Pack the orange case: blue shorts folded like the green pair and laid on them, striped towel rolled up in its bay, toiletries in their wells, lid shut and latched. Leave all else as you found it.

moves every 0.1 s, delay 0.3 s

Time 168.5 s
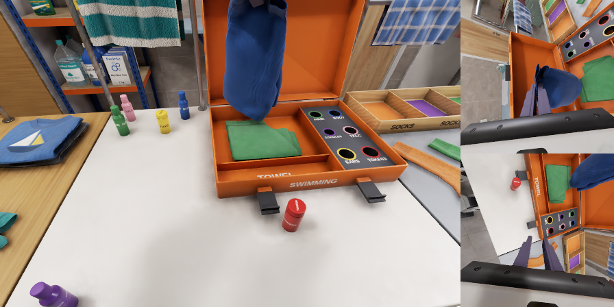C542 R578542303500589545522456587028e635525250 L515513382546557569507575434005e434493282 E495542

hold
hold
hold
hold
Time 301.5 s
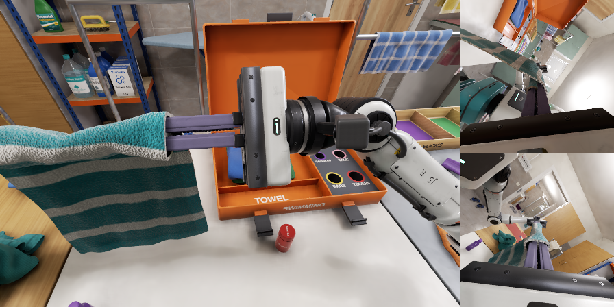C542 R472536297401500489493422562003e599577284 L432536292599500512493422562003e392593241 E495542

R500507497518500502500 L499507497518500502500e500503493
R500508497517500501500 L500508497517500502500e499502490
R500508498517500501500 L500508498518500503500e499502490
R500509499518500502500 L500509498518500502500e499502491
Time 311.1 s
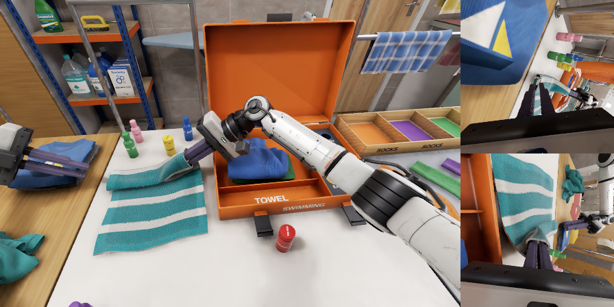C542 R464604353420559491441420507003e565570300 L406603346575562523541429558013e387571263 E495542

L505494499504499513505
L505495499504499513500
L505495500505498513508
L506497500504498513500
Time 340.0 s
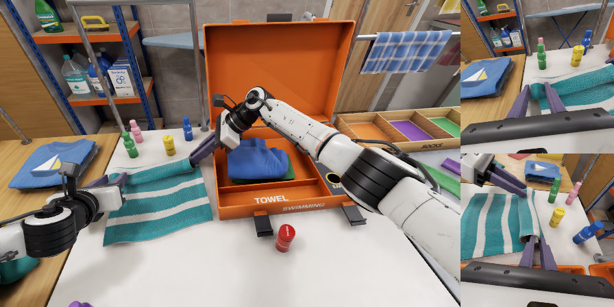C542 R472611368430571499499500600014e558562303 L420612349485549586598500517040e372551252 E495542

R512489500
R512487500
R512487500500500501503 L499502500499499501503
R511486499 L499501500
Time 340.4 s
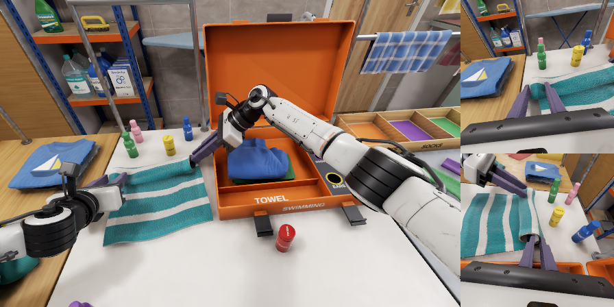C542 R475609368430571500499500600014e561561304 L420612349485549586599500517040e373551252 E495542

R511486497500499500506 L499499500500500500506
R511485496 L499497500
R511484496499500500509 L502495501499500500503
R511483495 L502492501
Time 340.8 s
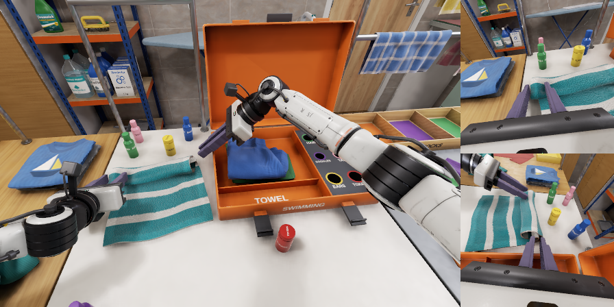C542 R480603367429571500499499600014e567560304 L420612349484550585598500518040e373551253 E495542

R511482494500500500513 L502490501500500500503
R511481492 L501488501
R512480492500500500503 L502487501500500500503
R512479491 L502486502
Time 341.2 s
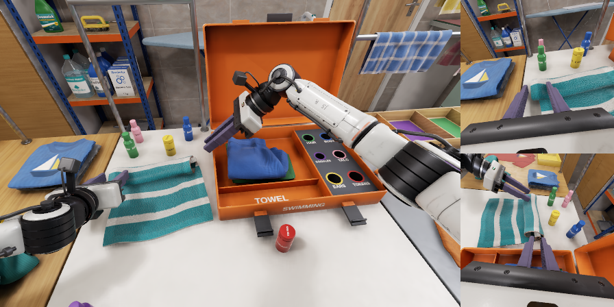C542 R485596365430571499499500600023e574558303 L420610349485550585598500518049e372550253 E495542

R511480491 L502487501
R507487494 L501492501
hold
hold
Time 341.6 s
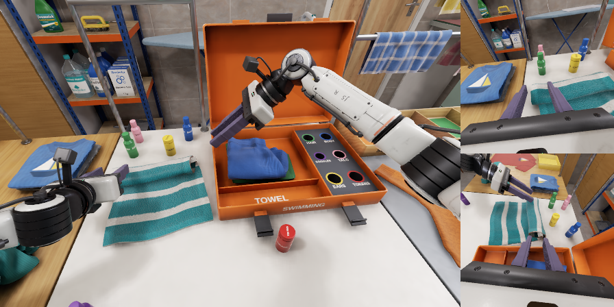C542 R490587362430571500499499600030e581556302 L421604350485550585598500518055e372548253 E495542

hold
L507499504502499501512
L514498509503499501524
L516498512502499500500e513503521
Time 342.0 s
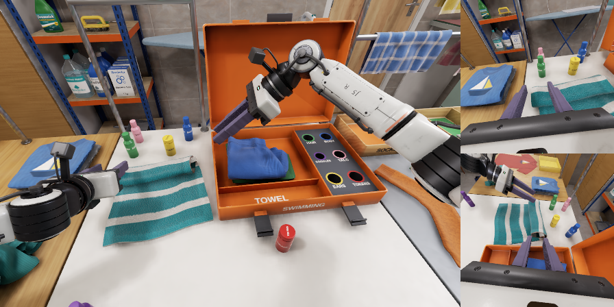C542 R492584360430571500499500600030e583555302 L421602350485550585598500518055e372547253 E495542

L514498511502498500536e513503520
L514498510503498501500e513504519
L514499510503499501531
L513499511503499500500
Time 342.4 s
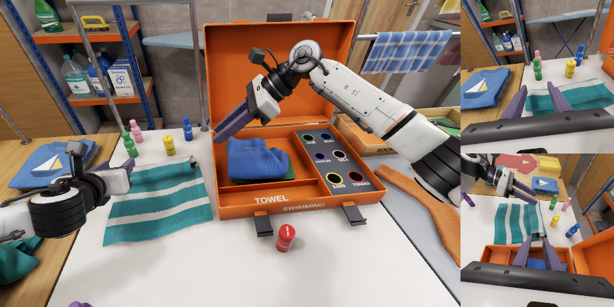C542 R492584360430571500499500600030e583555302 L426601354483548586598500519055e376548259 E495542

L512500511503498500512
L512499511
L511499511502499501503
L510500511503499501500
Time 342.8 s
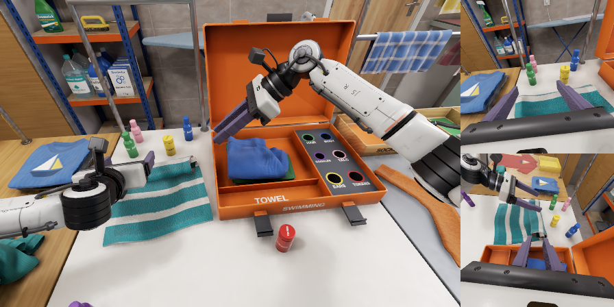C542 R492584360430571500499500600030e583555302 L431601358481544588598500521103e381550266 E495542

L511502512502500500504
L511504513502500500500
L510506513502500500503
L510508512
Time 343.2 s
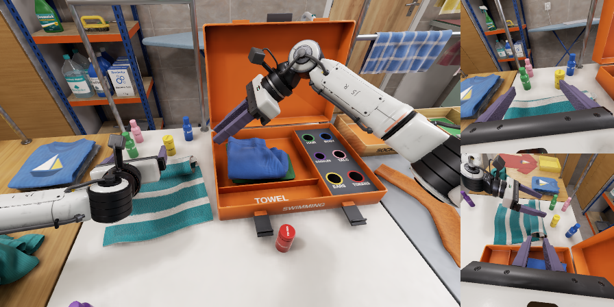C542 R492584360430571500499500600030e583555302 L437601363478540589597500524118e387553272 E495542

L509508511501500501503
L506508509502500501500
L504509506
L502509503
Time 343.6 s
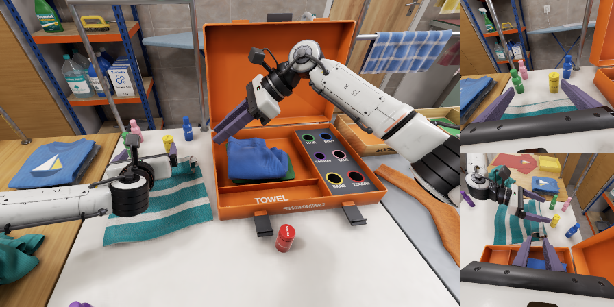C542 R492584360430571500499500600030e583555302 L442603369478538590597500524125e392556277 E495542

L501508502
L500509501
L501510500
L501510500501500500500
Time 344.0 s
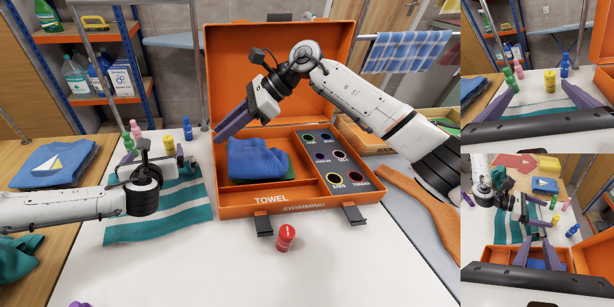C542 R492584360430571500499500600030e583555302 L444607372478536590597500524128e396558278 E495542

L500509501
L500506500
hold
hold
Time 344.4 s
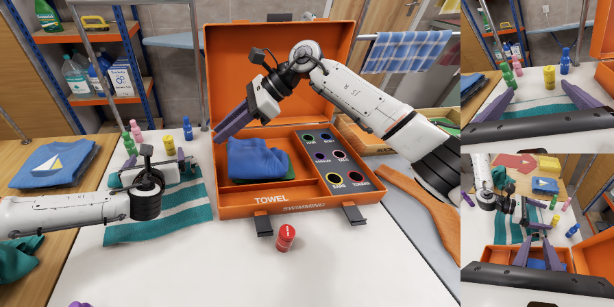C542 R492584360430571500499500600030e583555302 L444611372478536591597500524128e397561279 E495542

L500499496
L501498493
L502498491
L502499491
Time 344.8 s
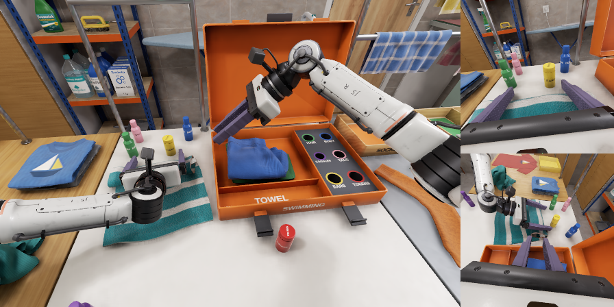C542 R492584360430571500499500600030e583555302 L444613373478535591597500524128e398562279 E495542

L502499491
L502499491
L502499491
L502498491e500497501
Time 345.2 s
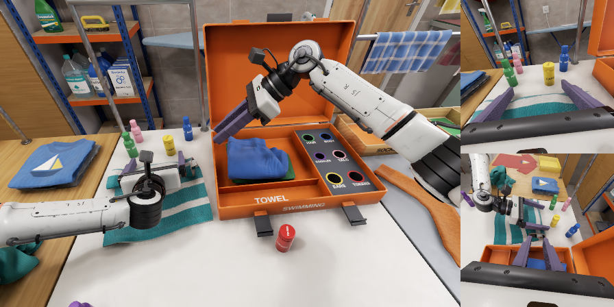C542 R492584360429571500499500600030e583555302 L445612369478535591597500524128e396562278 E495542

L502498491
L502498492
L502499491
L502498491
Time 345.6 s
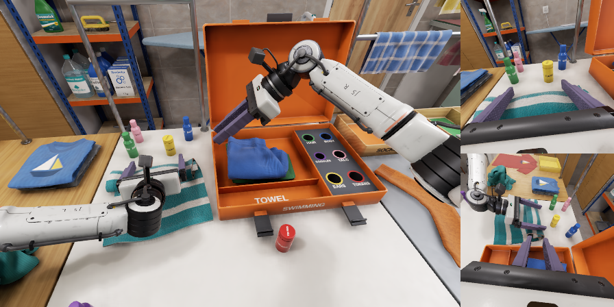C542 R492584360430571500499500600030e583555302 L446611365478535591597500524128e396561277 E495542

L502498491
L502499491
L503499491
L502498491500499500500
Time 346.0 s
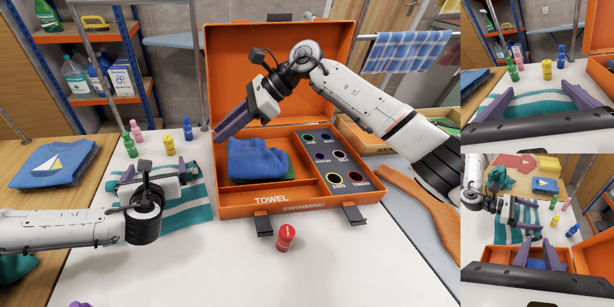C542 R492584360430571500499500600030e583555302 L447610361478535591597500524128e395561277 E495542

L502498491
L502498491
L502498491
L502499492
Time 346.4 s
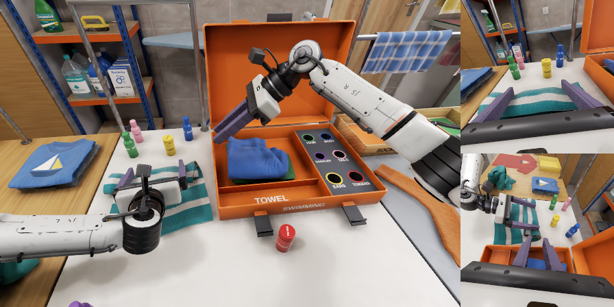C542 R492584360430571500499500600030e583555302 L448610357477536591597500524128e395562276 E495542

L501500495
hold
L500500500
hold
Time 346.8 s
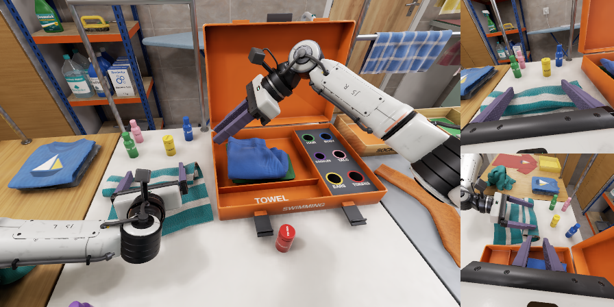C542 R492584360430571500499500600030e583555302 L448609353477535591597500525128e394562276 E495542

hold
L501500496
L502500492499500500500
L502500491499499500500
L502500492
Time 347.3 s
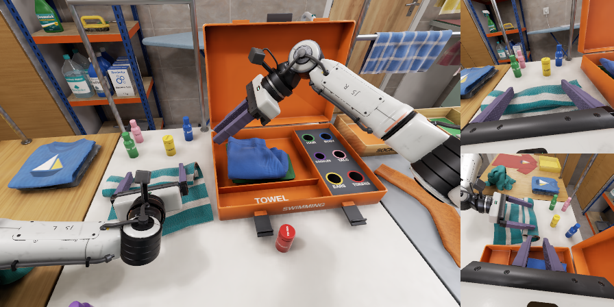C542 R492584360430571500499500600030e583555302 L449609352477535591597500525128e394562276 E495542

L503500492
L503499491499500500500
L502499491499499500500
L502500491
